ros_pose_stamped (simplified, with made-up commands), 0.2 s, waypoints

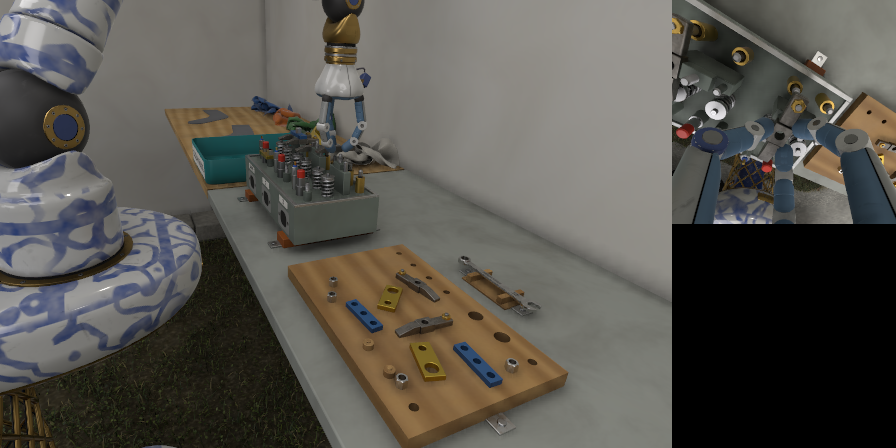R 521 153 162, 0 0 -100, 0 -100 0, 20, tips 0 -19 147, 15 9 146, -15 9 146. Base. Camera 163 -577 354, 41 82 -41, 90 -43 4
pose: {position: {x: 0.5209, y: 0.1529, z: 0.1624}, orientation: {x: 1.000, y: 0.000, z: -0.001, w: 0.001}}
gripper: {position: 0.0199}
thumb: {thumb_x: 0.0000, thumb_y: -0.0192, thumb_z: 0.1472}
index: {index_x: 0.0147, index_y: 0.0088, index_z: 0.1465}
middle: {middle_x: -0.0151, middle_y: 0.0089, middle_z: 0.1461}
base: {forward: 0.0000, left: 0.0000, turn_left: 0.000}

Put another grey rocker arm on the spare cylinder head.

pose: {position: {x: 0.5205, y: 0.1525, z: 0.1627}, orientation: {x: 1.000, y: -0.002, z: 0.001, w: 0.000}}
gripper: {position: 0.0052}
thumb: {thumb_x: 0.0000, thumb_y: -0.0114, thumb_z: 0.1438}
index: {index_x: 0.0096, index_y: 0.0038, index_z: 0.1439}
middle: {middle_x: -0.0107, middle_y: 0.0034, middle_z: 0.1436}
base: {forward: -0.0001, left: 0.0001, turn_left: 0.000}
